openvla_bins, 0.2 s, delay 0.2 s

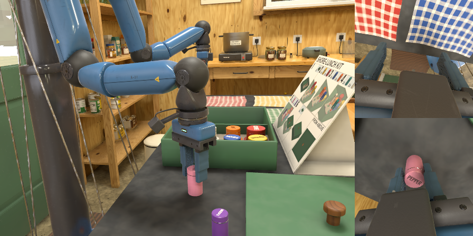R 40 125 679, 5 96 27, 62 18 -76, 35. L 126 -196 1426, 5 96 27, -19 27 -94, 94. Base. Camera 357, -5 -96 -27

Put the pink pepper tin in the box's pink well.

128 124 127 128 128 128 73 128 128 128 128 128 128 255 128 128 128
